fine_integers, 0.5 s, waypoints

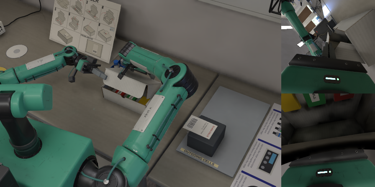R 744 -48 64, 41 -6 -91, 14 99 0, 100. L 597 64 138, -24 -96 -11, 76 -12 -64, 2. Base. Camera -341 -573 1177, 62 31 -72, 40 -92 -5
74447,-4760,6396,1929,27081,-377,10034,59702,6359,13838,11033,17576,-17671,207,0,0,0

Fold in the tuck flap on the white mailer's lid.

74436,-4693,6259,1935,26890,-476,10034,60355,6277,13508,11930,16259,-16393,31,11,-11,5
